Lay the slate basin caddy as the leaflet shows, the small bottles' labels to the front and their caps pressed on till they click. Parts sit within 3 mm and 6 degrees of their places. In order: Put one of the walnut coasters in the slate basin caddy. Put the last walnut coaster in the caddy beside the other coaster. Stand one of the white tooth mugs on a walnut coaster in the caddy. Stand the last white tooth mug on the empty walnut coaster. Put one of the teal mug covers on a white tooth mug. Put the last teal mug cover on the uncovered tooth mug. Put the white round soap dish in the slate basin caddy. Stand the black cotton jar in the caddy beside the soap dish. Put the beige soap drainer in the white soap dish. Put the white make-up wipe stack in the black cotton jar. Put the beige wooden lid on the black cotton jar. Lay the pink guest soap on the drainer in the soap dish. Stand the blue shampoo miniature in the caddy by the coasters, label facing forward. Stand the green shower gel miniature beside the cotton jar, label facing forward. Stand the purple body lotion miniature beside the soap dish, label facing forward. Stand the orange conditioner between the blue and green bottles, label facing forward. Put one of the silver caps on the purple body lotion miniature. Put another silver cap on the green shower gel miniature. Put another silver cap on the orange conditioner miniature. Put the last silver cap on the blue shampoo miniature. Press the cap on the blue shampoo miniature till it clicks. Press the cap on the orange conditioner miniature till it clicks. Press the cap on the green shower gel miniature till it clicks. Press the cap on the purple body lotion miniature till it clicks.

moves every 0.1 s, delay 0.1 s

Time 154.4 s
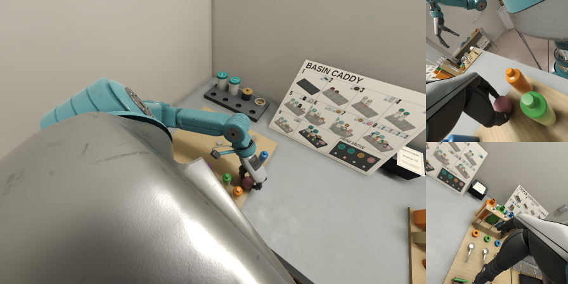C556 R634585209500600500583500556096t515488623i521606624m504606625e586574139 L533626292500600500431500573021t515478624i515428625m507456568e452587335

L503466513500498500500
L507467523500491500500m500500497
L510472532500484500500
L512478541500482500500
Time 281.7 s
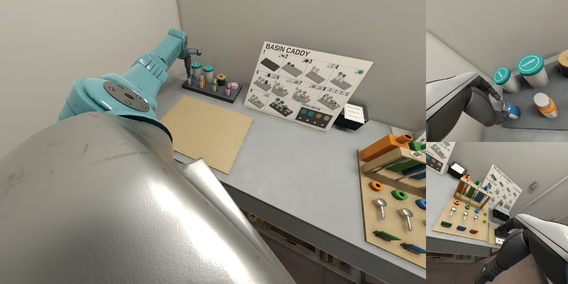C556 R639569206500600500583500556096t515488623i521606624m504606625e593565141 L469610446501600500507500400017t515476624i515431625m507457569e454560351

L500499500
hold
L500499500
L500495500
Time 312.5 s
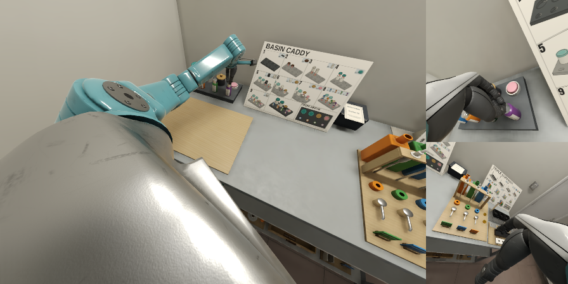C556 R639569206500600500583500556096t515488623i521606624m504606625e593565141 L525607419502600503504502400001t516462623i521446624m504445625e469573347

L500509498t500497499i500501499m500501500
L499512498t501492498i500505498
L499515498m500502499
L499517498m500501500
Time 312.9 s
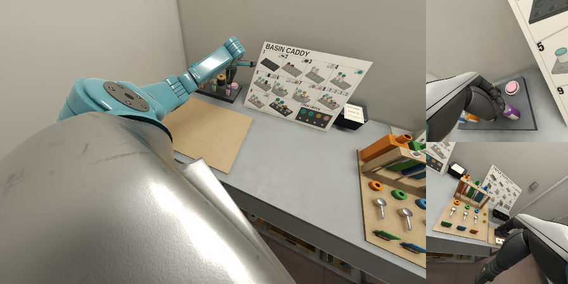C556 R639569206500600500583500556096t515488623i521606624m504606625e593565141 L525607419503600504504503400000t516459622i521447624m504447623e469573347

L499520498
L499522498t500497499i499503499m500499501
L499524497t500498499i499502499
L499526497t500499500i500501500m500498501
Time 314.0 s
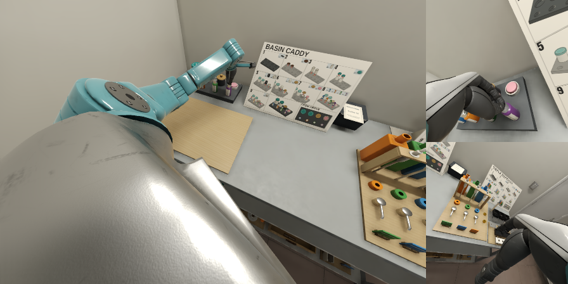C555 R635570205500600500583500556096t515488623i521606624m504606625e589566141 L521609419504600505505505400000t516457622i521448624m504448623e464576346

L500510500t500497499i499503499
L500505501i499502499
L500501501t500501500i500499500m500497501
L500494501t500505502i500496501m500495502
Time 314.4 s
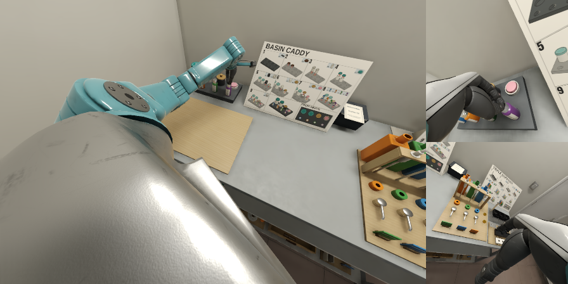C556 R639569206500600500583500556096t515488623i521606624m504606625e593565141 L525607419502600503504503400000t515457622i521447624m504448623e469573347

L500486501t500507502i500495501m500494502
L500478497500502500500t500509502i500493501m500493501
L499475490500506500500t500513501i500488501m500489501
L498477483500510500500t500516500i500485500m500486500
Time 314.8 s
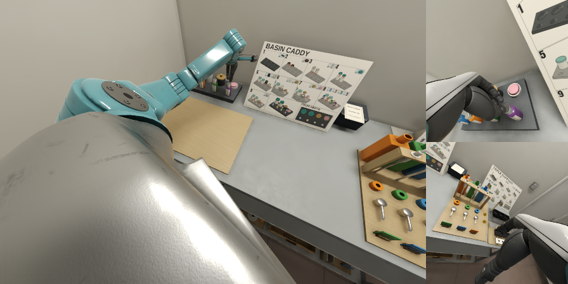C556 R639569206500600500583500556096t515488623i521606624m504606625e593564141 L525601418502600502502502400009t515465624i521441625m504441625e469572348

L498482473500515501500t500518500i500483500m500483500
L498486465499518501500t500519500i500482500m500482500e468496499
L497489459499519501500t500519500i500482500m500482500
L496491455499519501500t500519500i500482500m500482500
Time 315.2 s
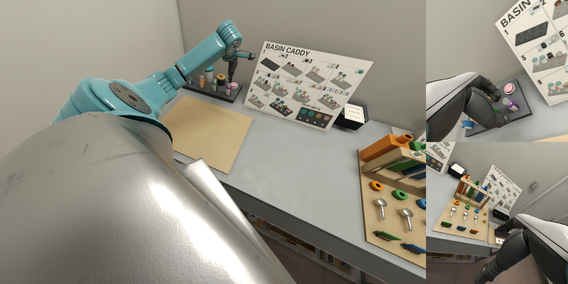C556 R639569206500600500583500556096t515488623i521606624m504606625e593564141 L524593406502600502480503402050t515486625i521420625m504420625e459570348

L497493455499520500500t500519500i500482500m500482500
L497494457499520500500t500518498i500483499m500482500
L497494459499520501500
L497495459499520501500i500495499
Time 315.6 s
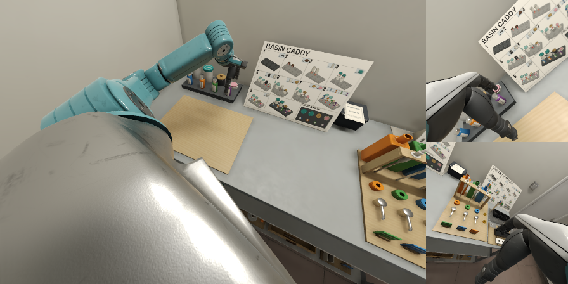C556 R639568206500600500583500556096t515488623i521606624m504606625e593564141 L523590387501600502453502412096t515509624i521397625m504398626e445568346

L497495459499520501500
L497495458498520501500
L497494459498519500500
L497494463499518500500
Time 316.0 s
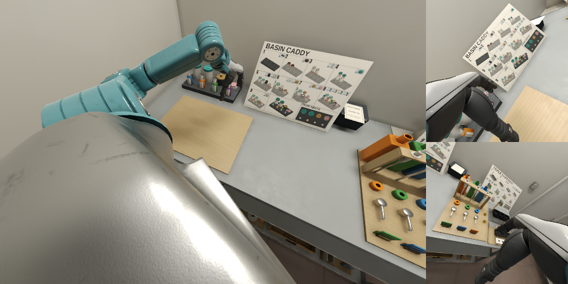C556 R639568206500600500583500556096t515488623i521606624m504606625e593564141 L521588370500600501429501429096t515512623i521394624m504394626e437565343

L498496470499515501500
L499498480499510501500
L499499491
hold
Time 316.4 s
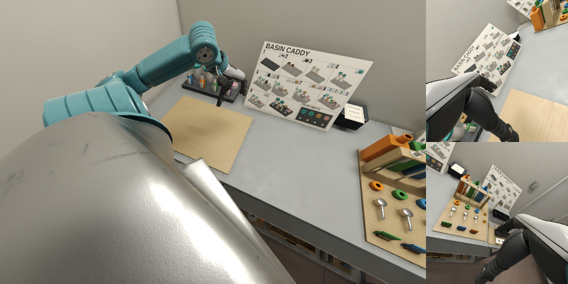C556 R639569206500600500583500556096t515488623i521606624m504606625e593564141 L520586358500600500417500444096t515512623i521394624m504394626e433566341

L500500500
hold
hold
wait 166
L508498496
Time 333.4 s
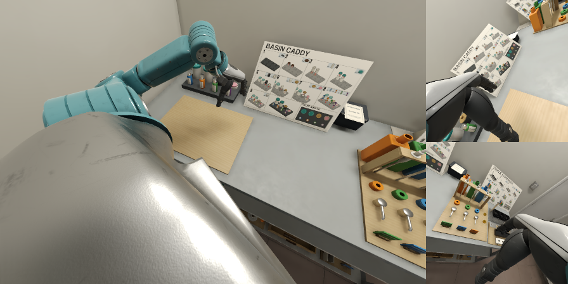C556 R639569206500600500583500556096t515488623i521606624m504606625e593564141 L520586358500600500417500444096t515512623i521394624m504394626e433566341

L516495490
L525492485e523490516
L532490481e538503515
L537489478e551514512
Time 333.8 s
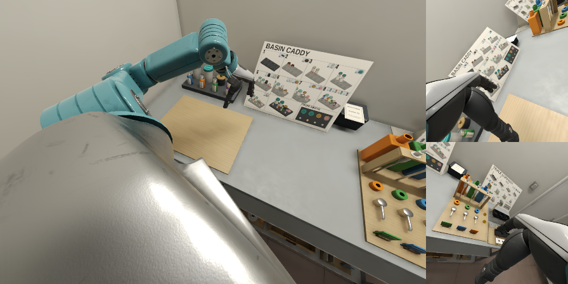C556 R639569206500600500583500556096t515488623i521606624m504606625e593564141 L528583354499600500417500444096t515512623i521394624m504394626e438562345

L538488477e557517508
L532489481
L522492487
L511496493
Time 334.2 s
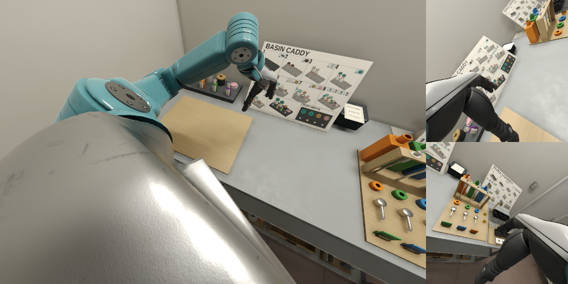C556 R639569206500600500583500556096t515488623i521606624m504606625e593565141 L542579345499600500417500444096t515512623i521394624m504394626e460568349

hold
hold
hold
hold
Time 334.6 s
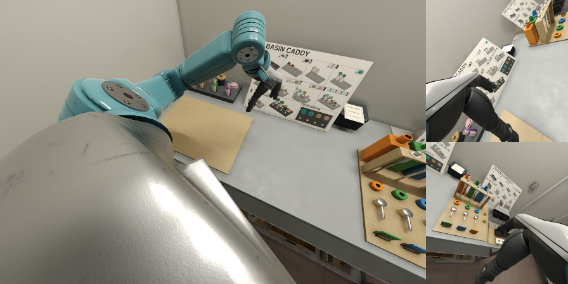C556 R639569206500600500583500556096t515488623i521606624m504606625e593565141 L544579344500600500417500444096t515512623i521394624m504394626e465569349

hold
hold
hold
hold
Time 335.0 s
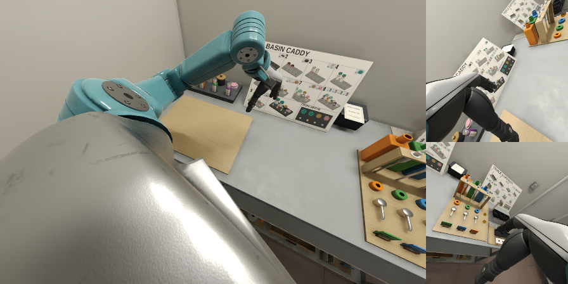C556 R639569206500600500583500556096t515488623i521606624m504606625e593565141 L544579344500600500417500444096t515512623i521394624m504394626e465569349

hold
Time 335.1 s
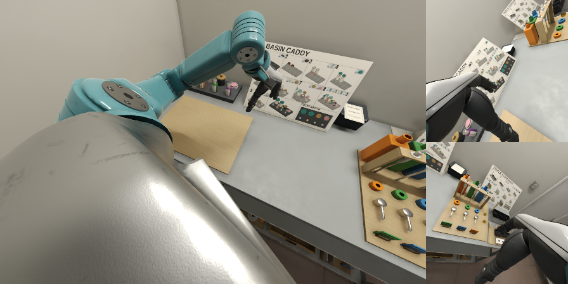C556 R639569206500600500583500556096t515488623i521606624m504606625e593565141 L544579344500600500417500444096t515512623i521394624m504394626e465569349

hold
hold
hold
hold
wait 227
done
